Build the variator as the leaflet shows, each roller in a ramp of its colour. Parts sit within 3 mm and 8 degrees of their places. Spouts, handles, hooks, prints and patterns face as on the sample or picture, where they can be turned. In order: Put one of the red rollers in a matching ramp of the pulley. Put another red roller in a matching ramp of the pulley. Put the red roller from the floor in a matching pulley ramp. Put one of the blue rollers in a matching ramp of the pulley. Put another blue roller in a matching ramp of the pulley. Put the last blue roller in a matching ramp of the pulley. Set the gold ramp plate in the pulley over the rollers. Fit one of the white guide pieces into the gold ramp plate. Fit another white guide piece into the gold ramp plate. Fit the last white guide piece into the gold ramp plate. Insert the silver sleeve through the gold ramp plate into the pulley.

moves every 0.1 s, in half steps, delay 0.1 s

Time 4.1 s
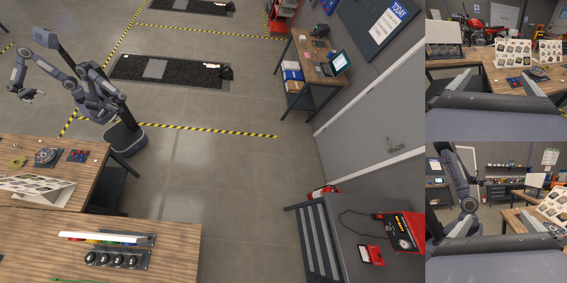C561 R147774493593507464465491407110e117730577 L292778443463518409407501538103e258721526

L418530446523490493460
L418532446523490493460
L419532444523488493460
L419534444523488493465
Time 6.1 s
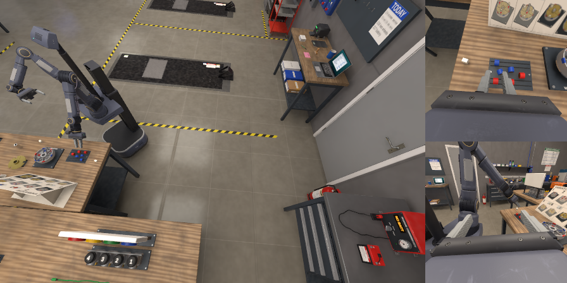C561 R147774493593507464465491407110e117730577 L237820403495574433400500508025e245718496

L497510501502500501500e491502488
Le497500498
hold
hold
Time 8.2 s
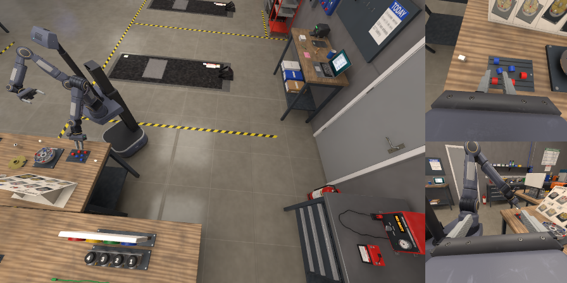C561 R148774494593507465465491407110e117730577 L236825402495575434400499506025e267724488

L499522497e539530467
L501526498e537532466
L502538501
L502544501
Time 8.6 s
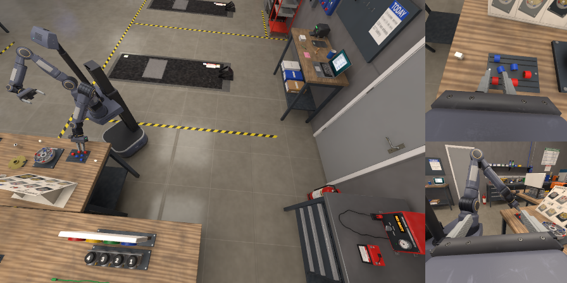C561 R147774493593507465465491407110e117730577 L236832401496576435400500506025e280734478

L501540503
L501526503
hold
hold
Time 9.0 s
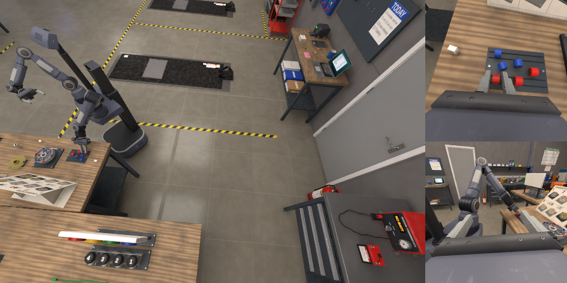C561 R148774493593507465465491407110e117730577 L236839401496576435400500506025e286741472

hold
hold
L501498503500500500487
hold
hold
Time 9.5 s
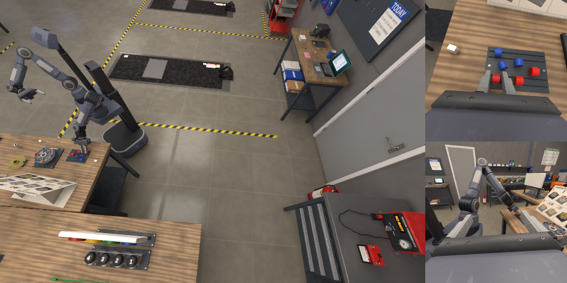C561 R148774493593507465465491407110e117730577 L236839402496576435400500506025e286741472

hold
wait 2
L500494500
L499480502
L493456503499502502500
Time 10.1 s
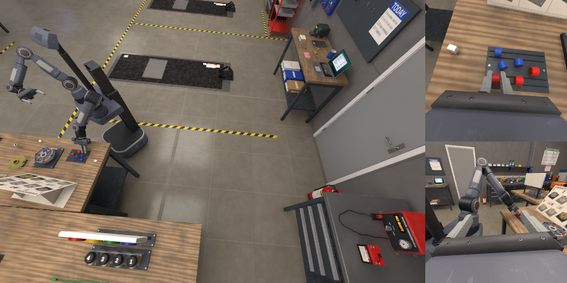C561 R148774493593507465465491407110e117730577 L236838401496576435400500506017e285739473

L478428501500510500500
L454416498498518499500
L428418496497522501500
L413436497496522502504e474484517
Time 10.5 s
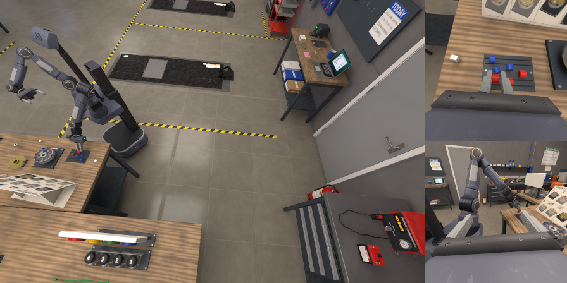C561 R147774493593507465465491407110e117730577 L230824401491575435401501514017e269725485

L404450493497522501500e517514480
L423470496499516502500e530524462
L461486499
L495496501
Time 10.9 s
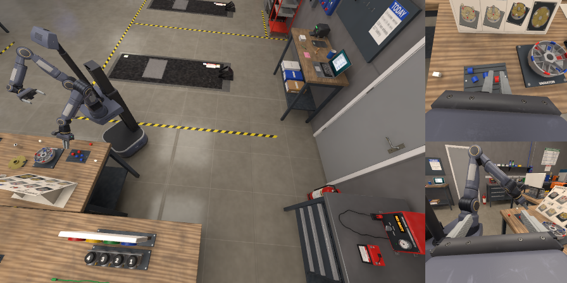C561 R147774493593507465465491407110e117730577 L212815400481574436404500528012e272728481

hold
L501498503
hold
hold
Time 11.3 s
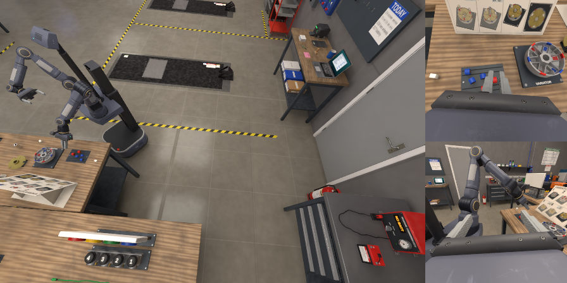C561 R147774493593507465465491407110e117730577 L212815400481574436404500527012e272728481

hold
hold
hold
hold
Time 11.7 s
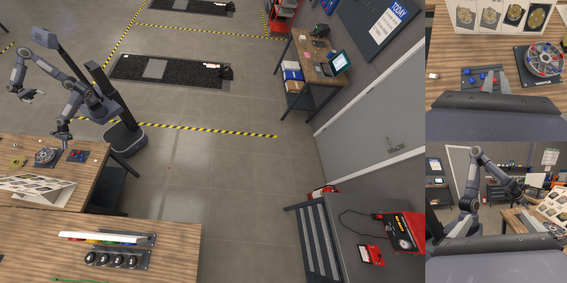C561 R147774493593507465465491407110e117730577 L212815400481574435404500527012e271728481

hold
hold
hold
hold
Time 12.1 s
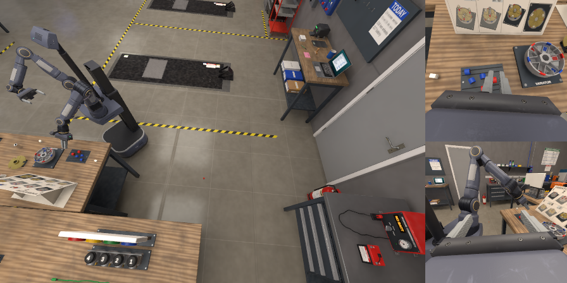C561 R147774493593507465465491407110e117730577 L212815400481574435404500527012e271728481

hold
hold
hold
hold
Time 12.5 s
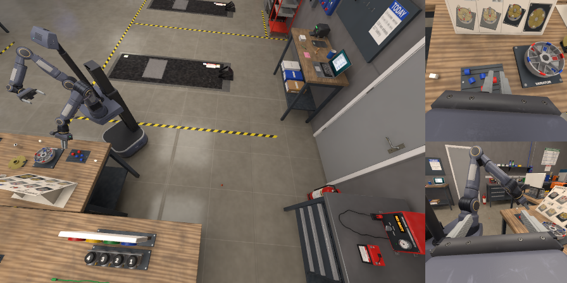C561 R147774493593507465465491407110e117730577 L212815400481574435404500527012e271728481

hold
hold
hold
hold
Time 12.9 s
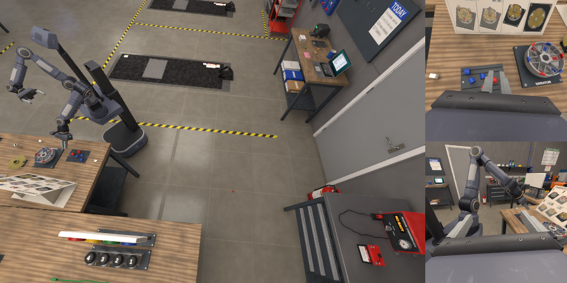C561 R147774493593507465465491407110e117730577 L212815400481574435404500527012e271728481

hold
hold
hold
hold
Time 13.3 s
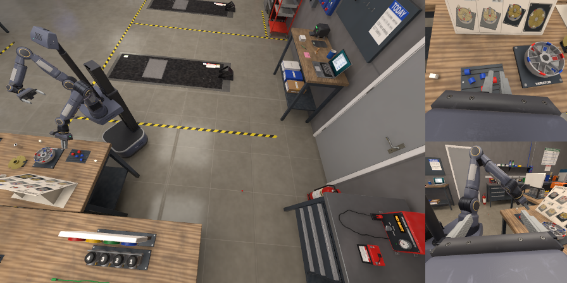C561 R147774493593507465465491407110e117730577 L212815400481574435404500527012e271728481

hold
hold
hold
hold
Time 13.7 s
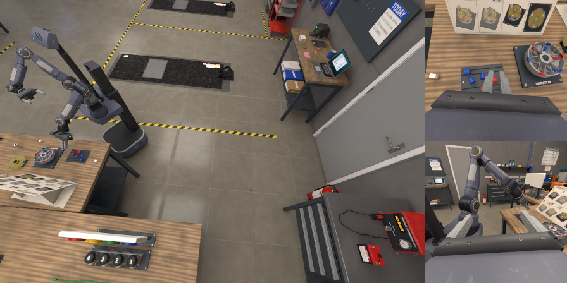C561 R147774493593507465465491407110e117730577 L212815400481574435404500527012e271728481

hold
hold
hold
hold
